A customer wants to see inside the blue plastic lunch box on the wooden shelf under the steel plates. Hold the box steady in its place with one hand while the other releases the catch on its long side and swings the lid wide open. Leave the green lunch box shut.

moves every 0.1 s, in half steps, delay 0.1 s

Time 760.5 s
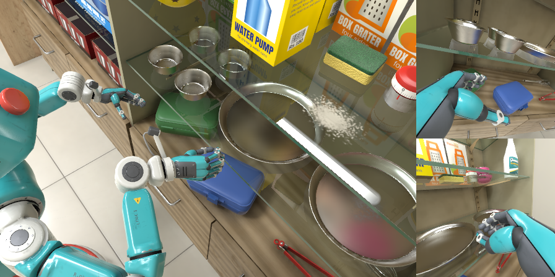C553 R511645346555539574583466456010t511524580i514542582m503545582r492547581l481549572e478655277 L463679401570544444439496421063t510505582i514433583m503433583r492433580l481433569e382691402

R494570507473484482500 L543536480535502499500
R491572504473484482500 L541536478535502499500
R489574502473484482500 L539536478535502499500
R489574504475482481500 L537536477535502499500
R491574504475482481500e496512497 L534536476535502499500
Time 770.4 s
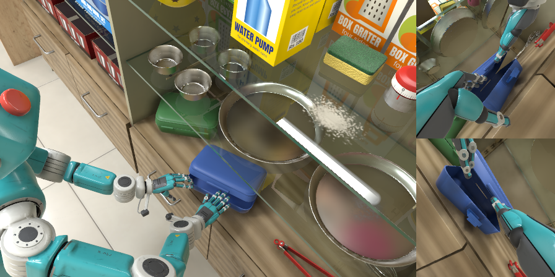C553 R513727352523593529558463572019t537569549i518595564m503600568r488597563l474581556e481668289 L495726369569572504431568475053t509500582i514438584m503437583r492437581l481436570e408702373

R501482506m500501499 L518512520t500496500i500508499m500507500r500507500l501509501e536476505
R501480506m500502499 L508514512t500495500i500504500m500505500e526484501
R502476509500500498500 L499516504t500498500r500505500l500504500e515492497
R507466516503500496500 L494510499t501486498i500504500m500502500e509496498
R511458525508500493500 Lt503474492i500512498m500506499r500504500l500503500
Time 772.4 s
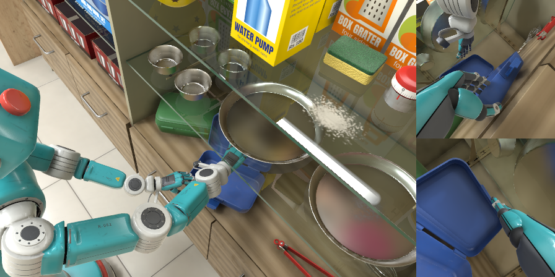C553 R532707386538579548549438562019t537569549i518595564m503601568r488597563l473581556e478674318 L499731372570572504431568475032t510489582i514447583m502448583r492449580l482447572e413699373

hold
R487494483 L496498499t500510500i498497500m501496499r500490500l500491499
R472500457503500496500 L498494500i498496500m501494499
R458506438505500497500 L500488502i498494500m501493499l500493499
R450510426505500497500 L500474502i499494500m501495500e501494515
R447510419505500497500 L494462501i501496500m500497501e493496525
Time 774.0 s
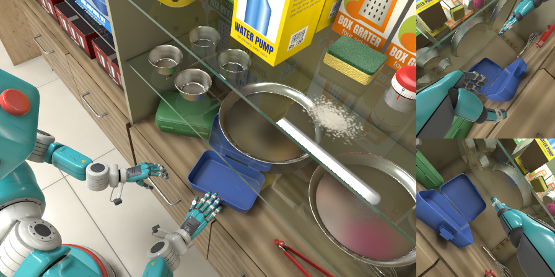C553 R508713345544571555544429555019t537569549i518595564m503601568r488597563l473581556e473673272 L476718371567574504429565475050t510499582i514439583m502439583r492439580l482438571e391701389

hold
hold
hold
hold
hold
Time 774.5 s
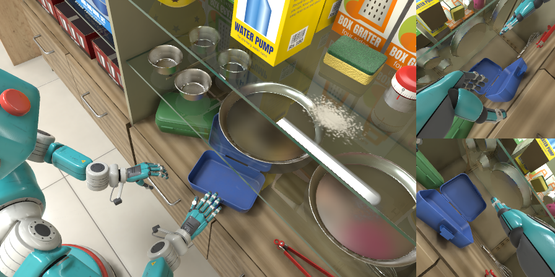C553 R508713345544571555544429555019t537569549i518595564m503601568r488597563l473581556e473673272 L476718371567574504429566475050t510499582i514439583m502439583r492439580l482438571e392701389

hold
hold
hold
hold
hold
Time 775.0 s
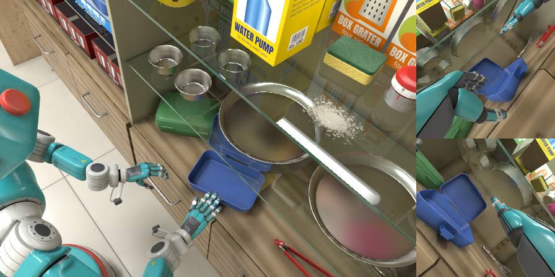C553 R508713345544571555544429555019t537569549i518595564m503601568r488597563l473581556e473673272 L476718371567574504429566475050t510499582i514439583m502439583r492439580l482438571e392701389

done
